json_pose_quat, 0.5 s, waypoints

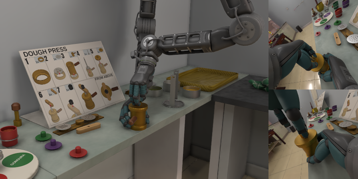R 225 168 781, -14 80 -58, 98 18 1, 57, tips 15 10 125, 23 79 125, 7 86 125, -10 43 56. L 226 166 866, -1 1 -100, -65 -76 0, 16, tips 16 -30 124, 25 -62 125, 6 -62 124, -10 -41 57. Base. Camera 530 1165 1215, -27 -92 -28, -96 28 1
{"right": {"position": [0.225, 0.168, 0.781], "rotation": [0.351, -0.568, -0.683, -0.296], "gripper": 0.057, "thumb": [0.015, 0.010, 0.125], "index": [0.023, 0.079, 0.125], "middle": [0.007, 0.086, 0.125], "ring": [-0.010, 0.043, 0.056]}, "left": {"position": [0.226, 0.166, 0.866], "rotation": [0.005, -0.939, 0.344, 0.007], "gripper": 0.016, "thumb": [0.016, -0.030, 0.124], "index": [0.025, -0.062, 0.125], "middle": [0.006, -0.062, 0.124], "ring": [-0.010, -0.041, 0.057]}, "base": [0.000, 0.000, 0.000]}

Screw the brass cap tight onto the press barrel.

{"right": {"position": [0.226, 0.167, 0.781], "rotation": [0.352, -0.568, -0.683, -0.294], "gripper": 0.043, "thumb": [0.016, 0.037, 0.121], "index": [0.022, 0.071, 0.124], "middle": [0.006, 0.068, 0.122]}, "left": {"position": [0.227, 0.164, 0.864], "rotation": [0.003, -0.621, 0.784, 0.008], "gripper": 0.002, "thumb": [0.018, -0.053, 0.115], "index": [0.022, -0.048, 0.120], "middle": [0.006, -0.053, 0.120]}}
